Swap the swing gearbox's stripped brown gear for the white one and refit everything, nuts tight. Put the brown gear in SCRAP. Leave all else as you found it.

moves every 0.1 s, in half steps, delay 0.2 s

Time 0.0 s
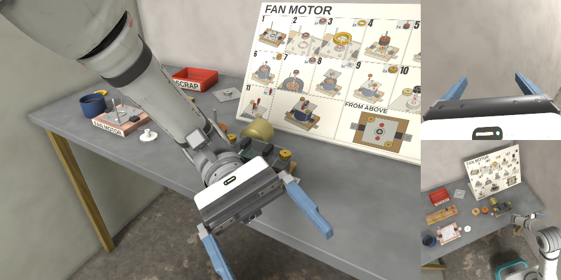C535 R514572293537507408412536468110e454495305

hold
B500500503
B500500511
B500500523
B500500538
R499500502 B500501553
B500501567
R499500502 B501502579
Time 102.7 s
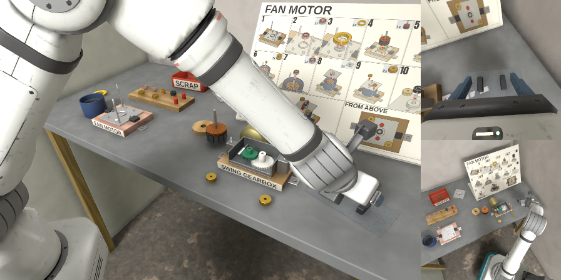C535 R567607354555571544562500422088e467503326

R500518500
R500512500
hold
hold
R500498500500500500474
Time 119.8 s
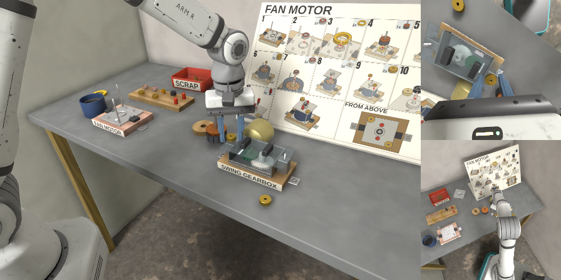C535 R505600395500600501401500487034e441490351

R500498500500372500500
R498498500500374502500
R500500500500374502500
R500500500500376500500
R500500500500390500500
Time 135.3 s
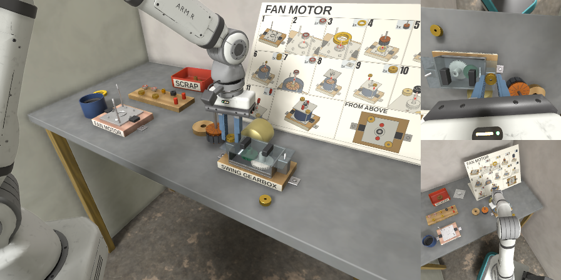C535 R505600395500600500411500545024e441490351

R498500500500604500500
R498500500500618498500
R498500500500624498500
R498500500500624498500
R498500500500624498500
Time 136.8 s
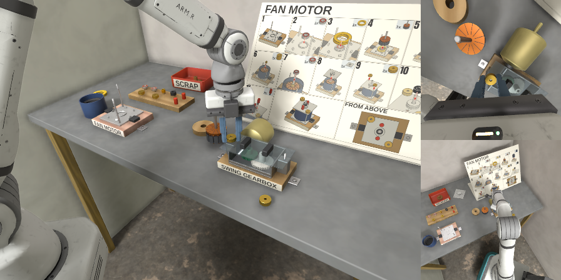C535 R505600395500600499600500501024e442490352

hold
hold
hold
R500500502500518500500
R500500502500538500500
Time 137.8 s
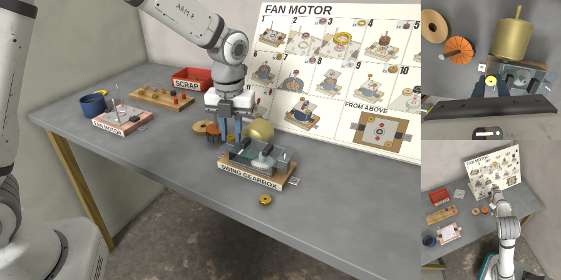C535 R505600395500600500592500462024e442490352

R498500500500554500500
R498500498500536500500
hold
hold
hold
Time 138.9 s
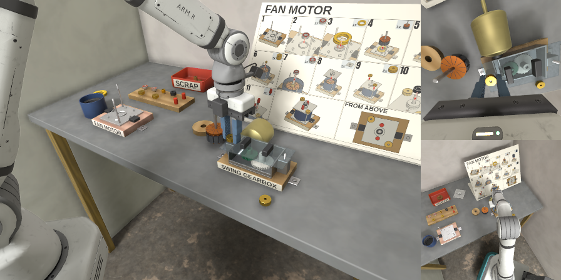C535 R505600395500600501569501428024e442490351

R498500500
hold
R500488500498496500500
R500470500498492500506
R503450495500462500500
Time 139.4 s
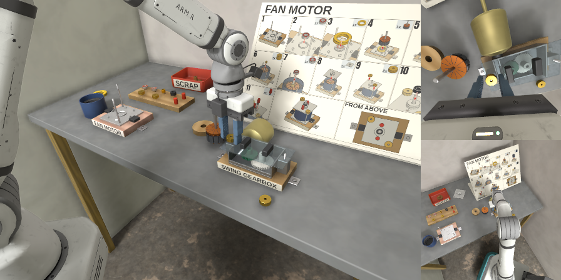C535 R505600395500600500568501427034e441490351

R505440489500424500500
R512452468500398500500
R521476445500390502500
R530504421500386502500
R536518410500382502500
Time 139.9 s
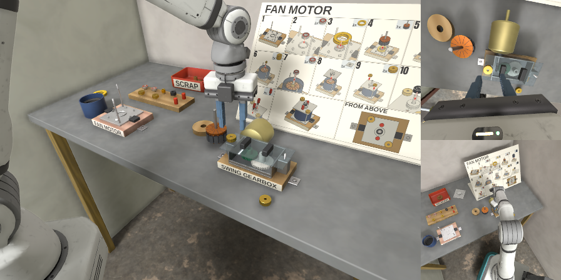C535 R506588391500600500597500474040e437487348

R537522404500380500500
R537524402498380500500
R536528408498380500500
R531536417498380502500
R523550434500380502500
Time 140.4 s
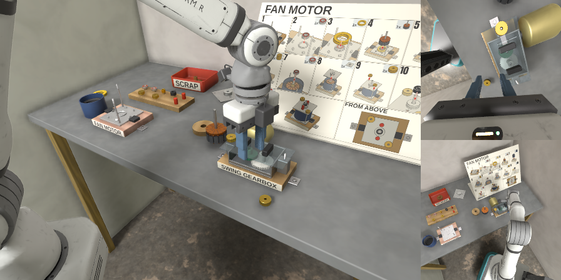C535 R516593368500600500572500569040e441487340

R518562453500384500500
R511560474500404500500
R505548489500432500500
R499528496500462500500
hold
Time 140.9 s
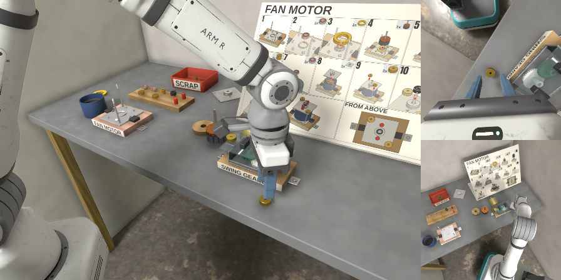C535 R521606355500600500486500599040e450491336

R500502500
hold
hold
hold
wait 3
R500512502
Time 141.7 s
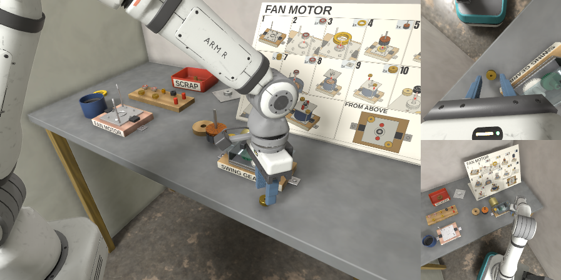C535 R521609355500600500475500597040e452492337

R500524502
R500530500
R500526500
R498516500
hold
R500500500
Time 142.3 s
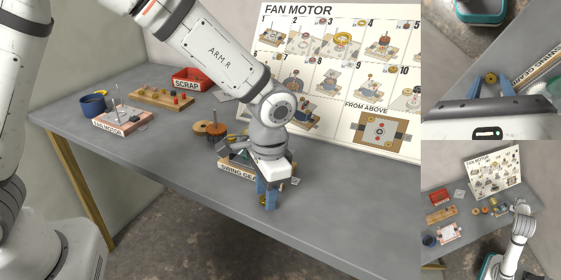C535 R521614355500600500476500597040e454494337

R500500500500498500474
hold
hold
hold
hold
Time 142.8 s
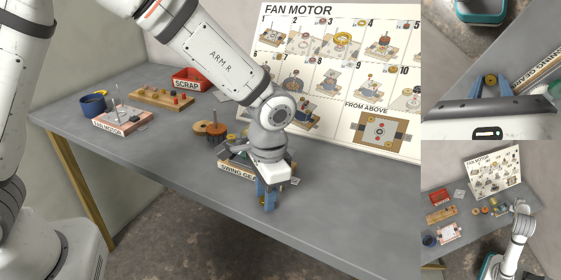C535 R521615355500600500475500597029e455494338

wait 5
R500496500500498500500
R500484500500486500500
R502470500500468500500
R502456502500434500500
R505450505500404500500
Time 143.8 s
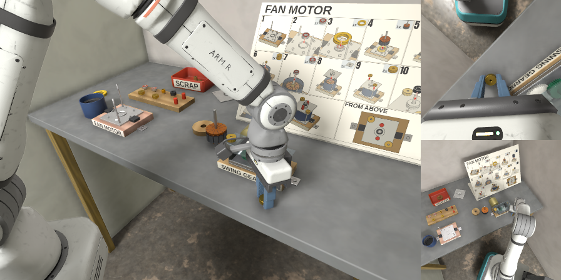C535 R521614355500600500471500596024e454494337

R508450511500388500500
R510454517498386500500
R515456522500386500500
R517458524500384502500
R522462527500384502500
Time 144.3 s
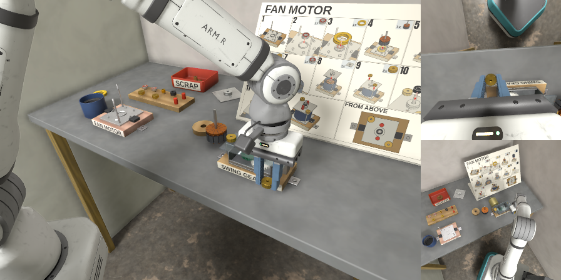C535 R522602357500600500412500547024e449491337

R525466533500384502500
R527470539500386500500
R527470539500386500500
R528470541500384500500
R527472539500386500500
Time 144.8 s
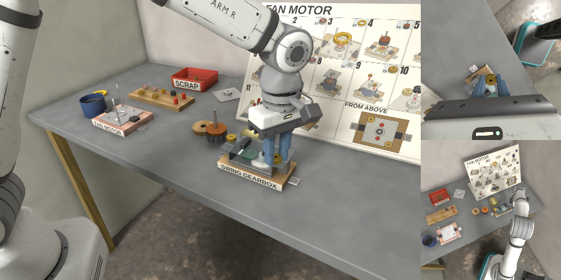C535 R528593365500600500414500449024e450492339

R525480533500396500500
R520490526500408502500
R512504516500422502500
R505512509500438500500
R500510502502462500500
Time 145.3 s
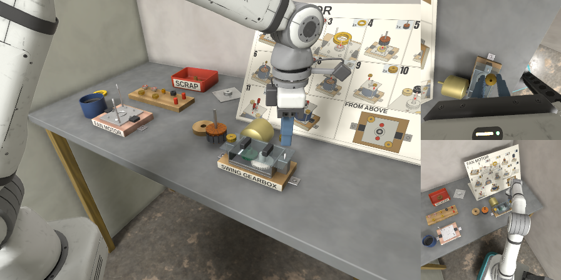C535 R534587374500600500490500401024e454495343

R500504500
hold
hold
hold
hold
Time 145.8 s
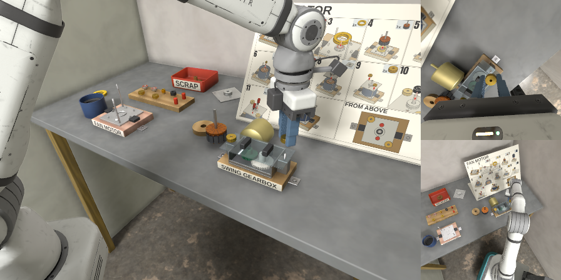C535 R535589375500600500520500402024e455496344

hold
R500502500
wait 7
R498512500
R498526500
R498534500
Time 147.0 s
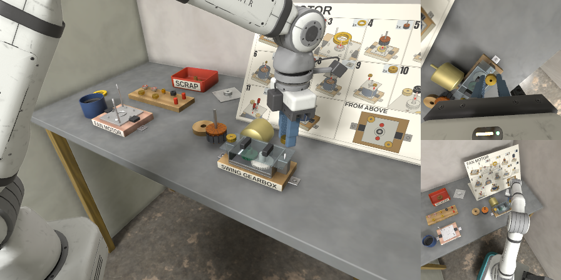C535 R535589375500600500519500402024e455496344

R500532500
R500526500
R500522500
R500518500
R500516500500504500500
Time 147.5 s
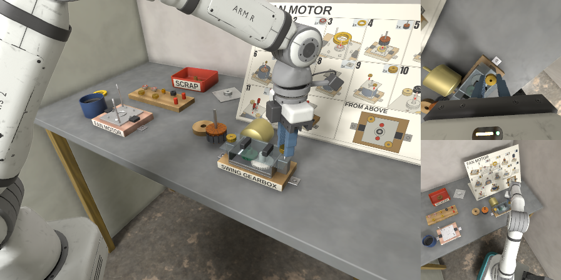C535 R535596375500600500519500402024e457497345

R500510500500532500500
R498504500498564500500
R498504500500596500500
R498504500500616498500
R498504500498628500500
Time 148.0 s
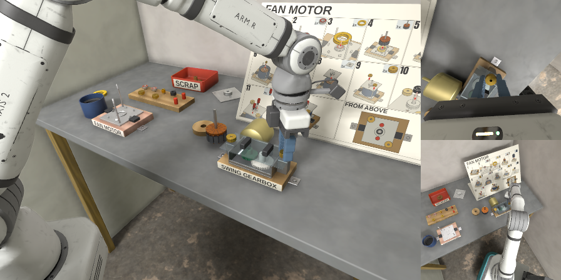C535 R535599375500600501498501400024e458498345

R498504500498630500500
R498504500498628498500
R498504500498628498500
R496504501500630500500
R498504502500630498500
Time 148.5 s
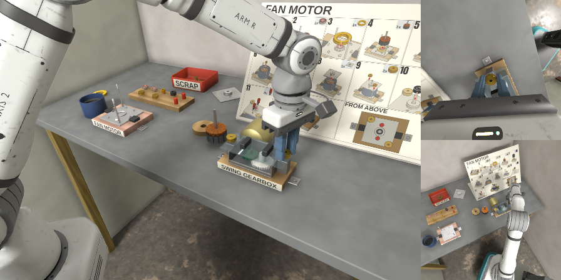C535 R535599375500600501412500453024e458498345

R498504502498628500500
R498504502500628498500
R498504502498628498500
R498504502498630498500
R498504502498630498500
